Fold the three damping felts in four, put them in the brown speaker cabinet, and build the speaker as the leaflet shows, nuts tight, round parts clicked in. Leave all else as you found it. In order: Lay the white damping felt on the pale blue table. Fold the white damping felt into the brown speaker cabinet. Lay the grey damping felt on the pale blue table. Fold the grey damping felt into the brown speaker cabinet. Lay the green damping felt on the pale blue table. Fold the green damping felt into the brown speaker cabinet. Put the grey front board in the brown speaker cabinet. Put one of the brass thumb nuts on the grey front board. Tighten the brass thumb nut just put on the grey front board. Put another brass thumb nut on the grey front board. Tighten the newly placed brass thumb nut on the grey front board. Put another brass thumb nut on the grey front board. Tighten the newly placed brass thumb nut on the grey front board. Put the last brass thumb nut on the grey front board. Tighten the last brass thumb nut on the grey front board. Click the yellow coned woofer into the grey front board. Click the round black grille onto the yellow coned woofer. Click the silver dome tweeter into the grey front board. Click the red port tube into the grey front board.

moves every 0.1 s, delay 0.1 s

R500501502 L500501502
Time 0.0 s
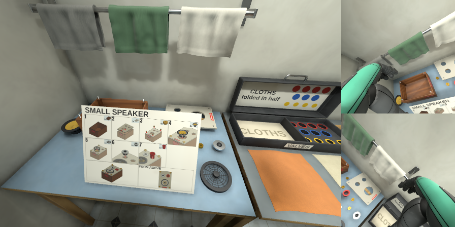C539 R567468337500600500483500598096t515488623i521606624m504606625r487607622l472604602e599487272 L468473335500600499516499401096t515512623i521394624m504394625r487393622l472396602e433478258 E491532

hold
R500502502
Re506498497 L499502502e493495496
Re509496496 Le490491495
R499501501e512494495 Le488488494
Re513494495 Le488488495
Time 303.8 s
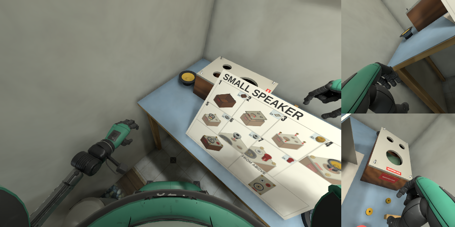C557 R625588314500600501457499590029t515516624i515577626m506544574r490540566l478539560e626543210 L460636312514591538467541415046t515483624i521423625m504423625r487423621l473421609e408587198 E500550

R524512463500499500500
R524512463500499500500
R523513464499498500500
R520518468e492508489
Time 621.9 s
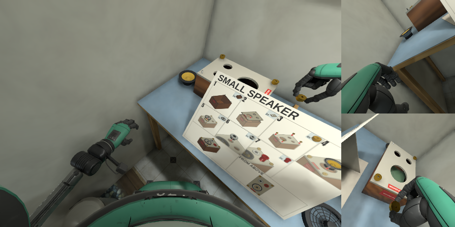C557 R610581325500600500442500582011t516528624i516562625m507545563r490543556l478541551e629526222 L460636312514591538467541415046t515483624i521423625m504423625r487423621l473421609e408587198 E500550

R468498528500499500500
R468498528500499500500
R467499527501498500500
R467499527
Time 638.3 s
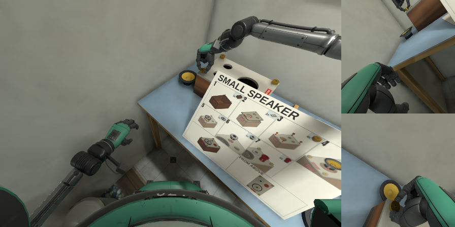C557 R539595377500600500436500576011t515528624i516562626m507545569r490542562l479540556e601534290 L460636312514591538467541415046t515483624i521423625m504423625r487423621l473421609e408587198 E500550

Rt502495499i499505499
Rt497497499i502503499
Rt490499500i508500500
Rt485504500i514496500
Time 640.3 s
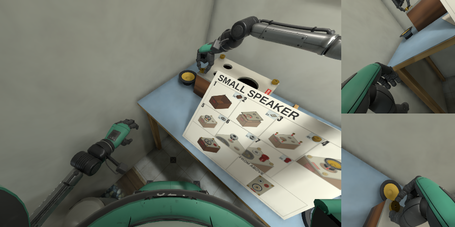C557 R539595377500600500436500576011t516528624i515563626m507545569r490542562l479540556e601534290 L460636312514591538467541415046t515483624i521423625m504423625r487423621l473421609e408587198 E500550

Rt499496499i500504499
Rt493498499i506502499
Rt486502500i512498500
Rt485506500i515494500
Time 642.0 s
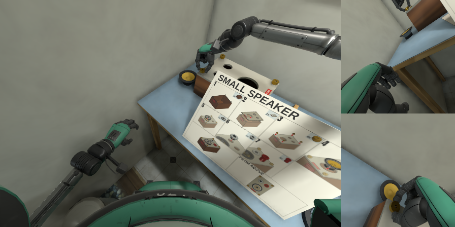C557 R539595377500600500436500576011t511528624i520562625m507545569r490542562l479540556e601534290 L460636312514591538467541415046t515483624i521423625m504423625r487423621l473421609e408587198 E500550

Rt503500500i498501500
Rt501496500i499504500
hold
Rt496497499i504502499
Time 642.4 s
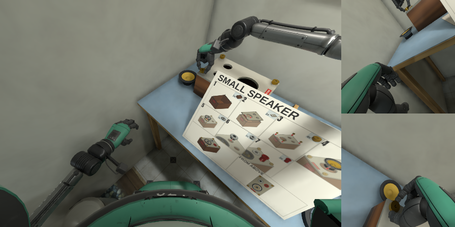C557 R539595377500600500436500576014t517526624i515565626m507545569r490542562l479540556e601534290 L460636312514591538467541415046t515483624i521423625m504423625r487423621l473421609e408587198 E500550

Rt489501499i510499499
Rt485505500i515496500
Rt487507500i513494500
Rt494508500i505492500
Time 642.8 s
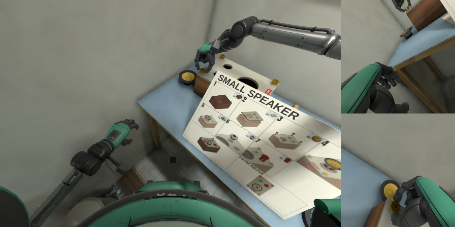C557 R539595377500600500436500576015t507526624i525565625m507545569r490542562l479540556e601534290 L460636312514591538467541415046t515483624i521423625m504423625r487423621l473421609e408587198 E500550

Rt503510499i498490498
Rt508512499i493488497
Rt510507500
Ri495493498
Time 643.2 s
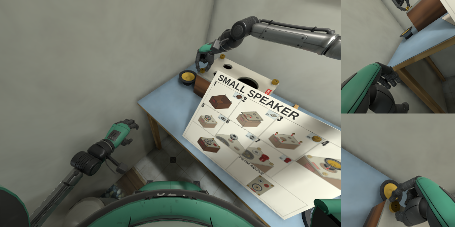C557 R539595377500600500436500576002t502534624i529556625m507545569r490542562l479540556e601534290 L460636312514591538467541415046t515483624i521423625m504423625r487423621l473421609e408587198 E500550

Rt510506499i495493497
Rt510507498i494493497
Rt511507497i493493496
Rt511508497i493493496
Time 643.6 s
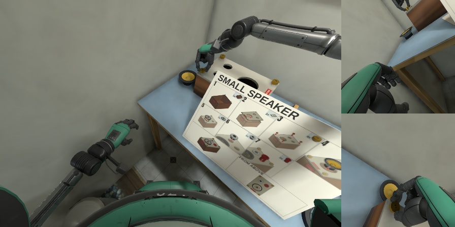C557 R539594377500600500436500576005t505532624i526558625m507545569r490542562l479540556e601534290 L460636312514591538467541415046t515483624i521423625m504423625r487423621l473421609e408587198 E500550

Rt511509497i494492497
Rt510511497i495490497
Rt509512497
Rt505500500i498500500
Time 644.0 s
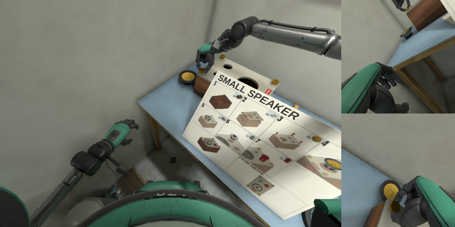C557 R539595377500600500436500576010t513528624i518562626m507545569r490542562l479540556e601534290 L460636312514591538467541415046t515483624i521423625m504423625r487423621l473421609e408587198 E500550

Rt502497500i499503500
Rt502495500i500505500
Rt498497499i501503499
Rt492499500i508501500
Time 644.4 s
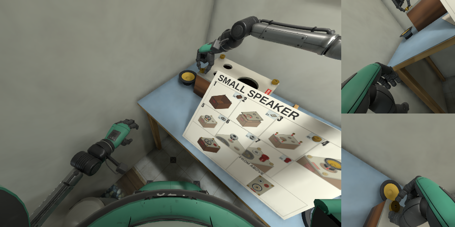C557 R539595377500600500436500576015t517525624i515565626m507545569r490542562l479540556e601534290 L460636312514591538467541415046t515483624i521423625m504423625r487423621l473421609e408587198 E500550

Rt486504500i513497500
Rt485507500i514493500
Rt491508499i508492499
Rt500509500i501491499
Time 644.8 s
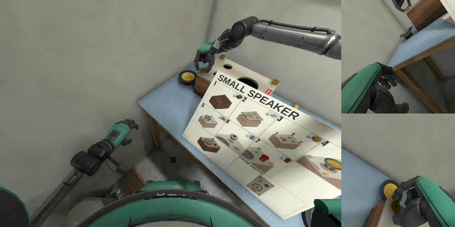C557 R539595377500600500436500576012t504527624i528564626m507545569r490542562l479540556e601534290 L460636312514591538467541415046t515483624i521423625m504423625r487423621l473421609e408587198 E500550

Rt507511499i495490498
Rt508511499i493489497
Rt509507499i494492497
Rt510506499i495493497
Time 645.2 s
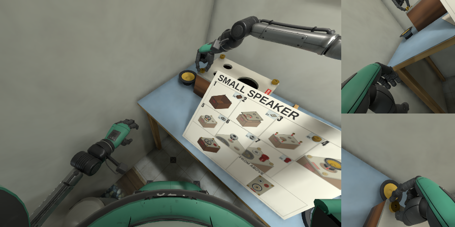C557 R539594377500600500436500577002t502534624i529557625m507545569r490542562l479540556e601534290 L460636312514591538467541415046t515483624i521423625m504423625r487423621l473421609e408587198 E500550

R499501499i495493497
Rt511507498i494493497
Rt512508497i493493496
Rt512509497i493492496
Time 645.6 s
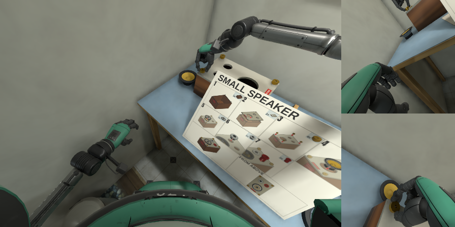C557 R539595377500600500436500576006t505531624i526559626m507545569r490542562l479540556e601534290 L460636312514591538467541415046t515483624i521423625m504423625r487423621l473421609e408587198 E500550

Rt512510497
Rt510511497i496489497
Rt508512497
Rt504499500i498501500
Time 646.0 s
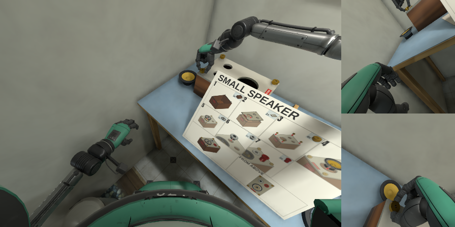C557 R539595377500600500436500576011t512528624i518562625m507545569r490542562l479540556e601534290 L460636312514591538467541415046t515483624i521423625m504423625r487423621l473421609e408587198 E500550

Rt502496500i499504500
Rt501496499
Rt495498499i505502499
Rt488501500i512498500
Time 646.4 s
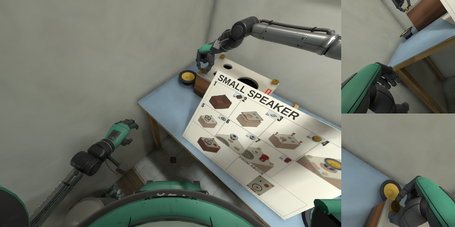C557 R539595377500600500436500576016t517525624i515566626m507545569r490542562l479540556e601534290 L460636312514591538467541415046t515483624i521423625m504423625r487423621l473421609e408587198 E500550

Rt484506500i515495500
Rt488508500i511493500
Rt496509500i503492499
Rt504510499i496490498
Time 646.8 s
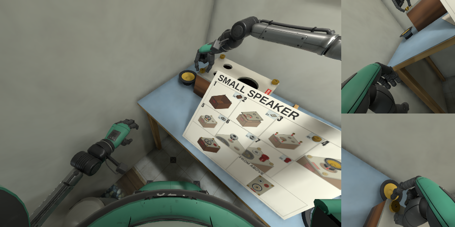C557 R539595377500600500436500576010t501529624i530562626m507545569r490542562l479540556e601534290 L460636312514591538467541415046t515483624i521423625m504423625r487423621l473421609e408587198 E500550

Rt509511499i494488497
Rt510507499i495491497
Rt510507499i495492497
Rt510507499i494493497
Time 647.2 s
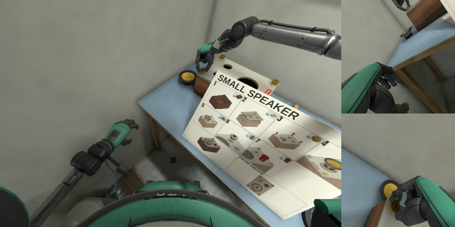C557 R539595377500600500436500577003t503533624i529557625m507545569r490542562l479540556e601534290 L460636312514591538467541415046t515483624i521423625m504423625r487423621l473421609e408587198 E500550

Rt510507498i493493496
Rt512508497i493492496
Rt512509497i493491496
Rt512510497i494490497
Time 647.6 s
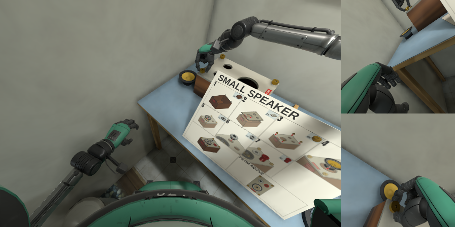C557 R539595377500600500436500576008t506530624i524561625m507545569r490542562l479540556e601534290 L460636312514591538467541415046t515483624i521423625m504423625r487423621l473421609e408587198 E500550

Rt511512497i495489497
hold
Rt503500499i498500499
Rt502497499i499503499
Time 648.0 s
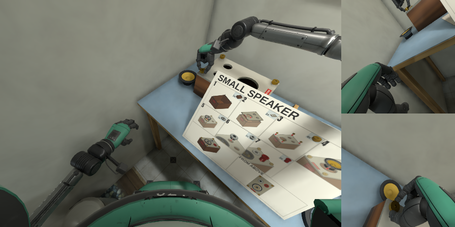C557 R539595377500600500436500576011t516528624i515563626m507545569r490542562l479540556e601534290 L460636312514591538467541415046t515483624i521423625m504423625r487423621l473421609e408587198 E500550

Rt501496499i499504499
Rt497497500i502503500
Rt490500500i509500500
Rt485504500i514496500
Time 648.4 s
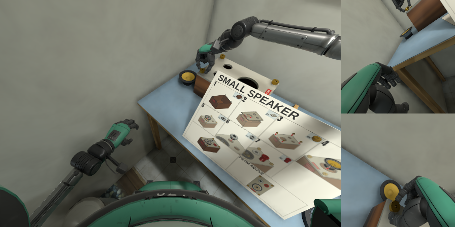C557 R539595377500600500436500576017t515524624i516567625m507545569r490542562l479540556e601534290 L460636312514591538467541415046t515483624i521423625m504423625r487423621l473421609e408587198 E500550

Rt486507500i514493500
Rt493508500i507492500
Rt501510500i499491499
Rt508511499i494489497
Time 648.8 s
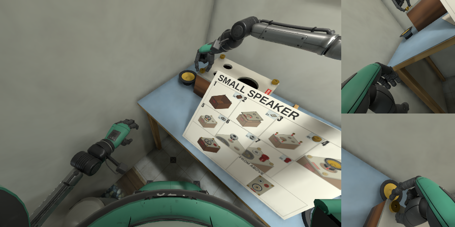C557 R539595377500600500436500576006t500531624i531559625m507545569r490542562l479540556e601534290 L460636312514591538467541415046t515483624i521423625m504423625r487423621l473421609e408587198 E500550

Rt509510499i494489497
Rt510506499i495493497
Ri495493497
Rt511506499i494493497
